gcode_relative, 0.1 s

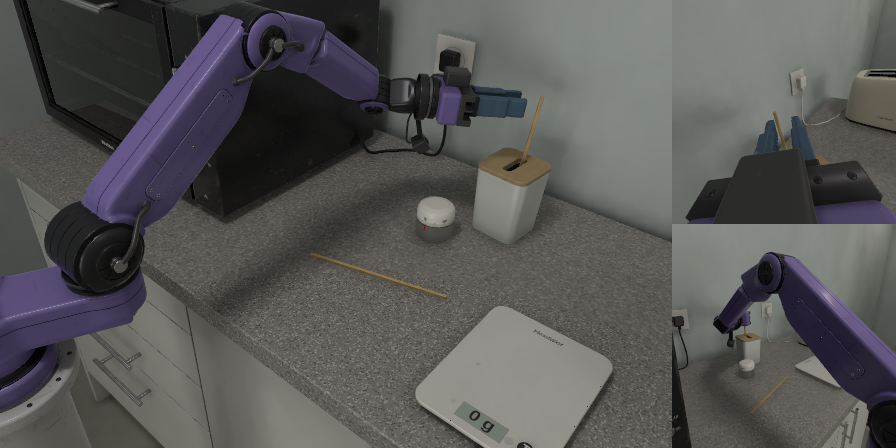R 732 -228 224, 65 -75 -6, -75 -66 4, 22. Camera -85 -583 596, 61 54 -58, 66 -75 1

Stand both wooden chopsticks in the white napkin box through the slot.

G91 G1 X-8.6 Y1.9 Z1.0 A2.8 B1.3 C-0.6 S22.5
